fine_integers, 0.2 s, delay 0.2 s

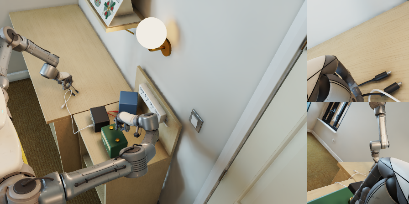R 603 108 919, -23 26 -94, -39 86 33, 0, tips 22 47 87, 19 49 133, 6 47 80, -11 43 71. L 523 641 781, 1 -2 -100, -92 -40 0, 0, tips 19 -46 123, 20 -58 124, 7 -48 68, -11 -46 60. Base. Camera 124 -706 2153, 45 52 -73, 83 -54 13
60253,10759,91906,6503,-28677,-4574,0,2239,4709,8684,1945,4855,13336,643,4722,8005,-1097,4321,7139,52278,64067,78129,26216,-17099,394,0,1886,-4614,12288,1962,-5848,12407,700,-4814,6823,-1065,-4572,6038,0,0,0

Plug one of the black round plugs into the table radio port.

60268,10780,91861,6502,-28674,-4571,0,2213,4847,8707,1910,5044,13365,641,4722,7997,-1098,4319,7133,51779,63717,81364,26878,-16915,-1025,0,1964,-5581,11896,2116,-4926,11972,698,-4811,6829,-1107,-4683,6026,-2,-3,0
